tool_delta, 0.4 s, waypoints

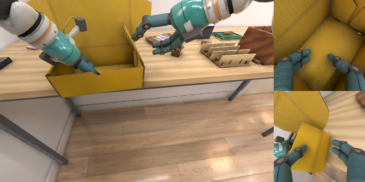R 31 119 322, -69 57 43, 72 55 43, 66, tips 0 -42 145, 12 41 147, -12 41 146. L -136 202 295, 28 86 43, 73 10 -68, 45, tips 0 30 144, 12 -30 146, -12 -34 146. Base. Head -8 44. Camera 1023, 0 69 72, 100 0 0

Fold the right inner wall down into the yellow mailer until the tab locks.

R491493529497501518504t500496501i500500500m500500500 L491501514500498500498t500500501i500500500m500504500 B500500500
